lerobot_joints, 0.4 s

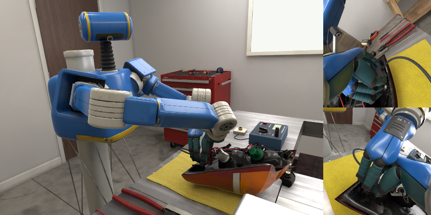R joints 82 60 -86 88 -49 69 124, 520 -142 87, -26 -12 -96, -8 99 -10, 40, tips 15 20 124, 21 75 125, 4 76 125. L joints 57 19 -45 98 66 -73 -15, 496 -142 104, 9 -9 -99, -6 99 -10, 40, tips 16 -19 124, 21 -73 125, 5 -73 125. Torso joints 531. Base. Camera 672 -841 489, -38 88 -27, 92 38 -6
{"right_j1.pos": 82.1, "right_j2.pos": 59.9, "right_j3.pos": -85.7, "right_j4.pos": 88.4, "right_j5.pos": -48.5, "right_j6.pos": 69.2, "right_j7.pos": 124.4, "right_grip.pos": 42, "right_thumb_x.pos": 14.5, "right_thumb_y.pos": 20.0, "right_thumb_z.pos": 124.0, "right_index_x.pos": 20.6, "right_index_y.pos": 74.9, "right_index_z.pos": 125.1, "right_middle_x.pos": 3.9, "right_middle_y.pos": 75.6, "right_middle_z.pos": 125.4, "left_j1.pos": 57.5, "left_j2.pos": 18.7, "left_j3.pos": -44.7, "left_j4.pos": 98.2, "left_j5.pos": 66.0, "left_j6.pos": -72.6, "left_j7.pos": -15.4, "left_grip.pos": 41, "left_thumb_x.pos": 16.1, "left_thumb_y.pos": -18.7, "left_thumb_z.pos": 124.3, "left_index_x.pos": 21.4, "left_index_y.pos": -73.4, "left_index_z.pos": 125.2, "left_middle_x.pos": 4.9, "left_middle_y.pos": -73.4, "left_middle_z.pos": 125.5, "t1.pos": 530.6, "forward.pos": 0.0, "left.pos": 0.0, "turn_left.pos": 0.0}

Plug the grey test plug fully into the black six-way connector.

{"right_j1.pos": 82.2, "right_j2.pos": 61.2, "right_j3.pos": -85.6, "right_j4.pos": 90.8, "right_j5.pos": -49.5, "right_j6.pos": 67.5, "right_j7.pos": 124.9, "right_grip.pos": 27, "right_thumb_x.pos": 17.4, "right_thumb_y.pos": 46.0, "right_thumb_z.pos": 116.9, "right_index_x.pos": 20.1, "right_index_y.pos": 56.9, "right_index_z.pos": 121.1, "right_middle_x.pos": 4.3, "right_middle_y.pos": 65.6, "right_middle_z.pos": 122.4, "left_j1.pos": 57.6, "left_j2.pos": 18.7, "left_j3.pos": -44.7, "left_j4.pos": 97.5, "left_j5.pos": 66.0, "left_j6.pos": -72.5, "left_j7.pos": -16.0, "left_grip.pos": 26, "left_thumb_x.pos": 17.0, "left_thumb_y.pos": -50.4, "left_thumb_z.pos": 114.4, "left_index_x.pos": 20.8, "left_index_y.pos": -53.3, "left_index_z.pos": 119.2, "left_middle_x.pos": 4.2, "left_middle_y.pos": -60.5, "left_middle_z.pos": 121.3, "t1.pos": 530.7, "forward.pos": 0.0, "left.pos": -0.2, "turn_left.pos": 0.0}
